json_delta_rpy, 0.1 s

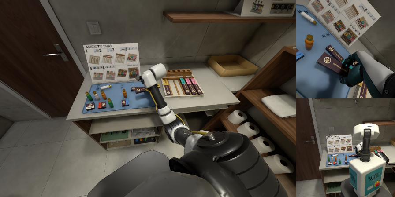R 530 -327 90, 0 0 -100, 98 -20 0, 38, tips 15 20 124, 22 71 127, 2 75 128, -10 40 66, -21 39 60. Base. Head -32 47. Camera 82 -44 579, 55 -36 -76, -52 -85 2

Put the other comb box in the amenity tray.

{"arm": {"position": {"x": -4.7, "y": -14.5, "z": 5.6}, "rotation": {"roll": -0.1, "pitch": -0.1, "yaw": 6.4}, "grip": 0.36, "thumb": {"thumb_x": -0.4, "thumb_y": 2.1, "thumb_z": -0.2}}}
